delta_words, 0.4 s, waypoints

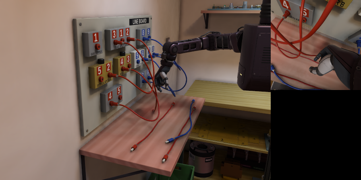R 139 371 1200, 25 84 -49, -73 49 47, 12, tips 13 22 104, 13 57 105, 5 36 62, -9 34 56, -18 33 50. Base. Camera 547, 0 30 95, 100 0 0

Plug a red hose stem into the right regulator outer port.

R left 10 down 70 away 70 tipaway 17 ccw 23 tipleft 10 close 1t500499500i499500500m500500501r500500499l501500499 B500500500
